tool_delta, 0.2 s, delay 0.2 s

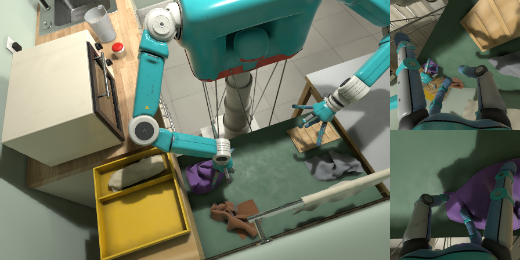R -12 1003 328, 0 100 0, -86 0 52, 32, tips 0 -23 123, 93 0 112, 0 22 123, -96 0 108. L 321 868 446, -55 82 -16, 77 57 29, 22, tips 0 18 123, 92 0 112, 0 -17 123, -90 0 114. Base. Camera 1773, -12 88 46, 99 14 0

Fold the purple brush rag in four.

R500501511500500500501t500499500i503500497m500501500r499500500 L500500500t500501500i504500496m500500500r497500497 B500500500
